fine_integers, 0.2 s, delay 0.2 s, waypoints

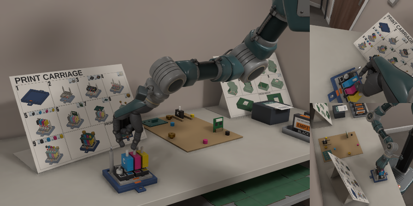R 469 -4 111, 1 0 -100, 100 1 1, 10, tips 15 30 124, 15 64 125, 6 44 72, -10 40 65, -22 39 59. Base. Camera 53 692 445, 42 -87 -26, -90 -44 1
46944,-413,11076,22097,22262,81,966,1504,2964,12446,1517,6413,12535,631,4448,7224,-988,3974,6532,-2172,3941,5891,0,0,0

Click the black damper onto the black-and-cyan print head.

48248,-9327,12509,22142,22347,229,1038,1507,2929,12443,1501,6398,12529,624,4348,7371,-992,4012,6495,-2156,3916,5898,-17,-11,-3
